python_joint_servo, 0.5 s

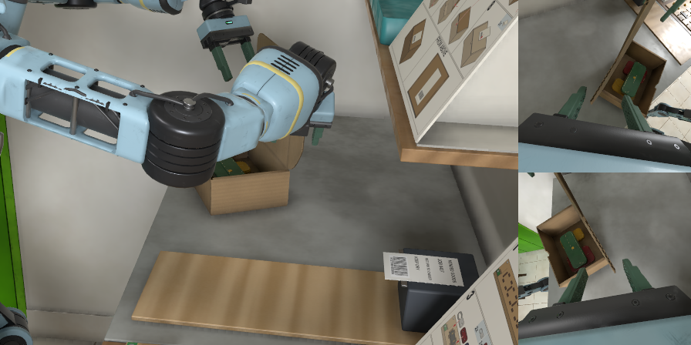R joints 93 41 -73 85 96 -62 -31, 598 -150 167, 20 57 -80, 93 -36 -3, 64. L joints 92 42 -68 82 100 -66 -39, 606 168 186, 19 -61 -77, -95 -31 2, 64. Torso joints 454. Base. Camera 78 -1292 694, 33 84 -43, 94 -35 4
right.servo_j([1.626, 0.716, -1.270, 1.480, 1.678, -1.086, -0.548])
right.gripper.move(0.064)
left.servo_j([1.605, 0.729, -1.185, 1.427, 1.737, -1.144, -0.679])
left.gripper.move(0.064)
torso.move(0.454)
base.move(0.000, 0.000, 0.000)

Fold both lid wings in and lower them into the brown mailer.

right.servo_j([1.627, 0.716, -1.269, 1.481, 1.678, -1.088, -0.547])
right.gripper.move(0.006)
left.gripper.move(0.010)
